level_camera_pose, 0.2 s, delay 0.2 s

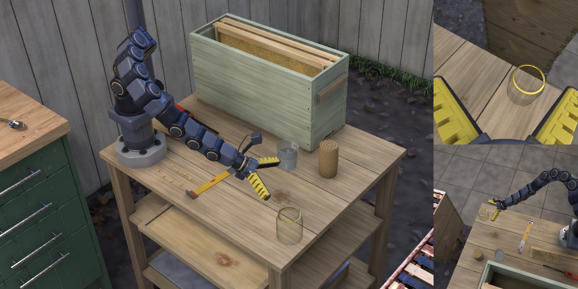R 66 1022 1149, 84 49 -22, -27 4 -96, 88. Camera 1178, -5 61 79, 100 8 0
R516755537584549478473504404088

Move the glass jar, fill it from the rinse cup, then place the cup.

R518762530575552459452501412088
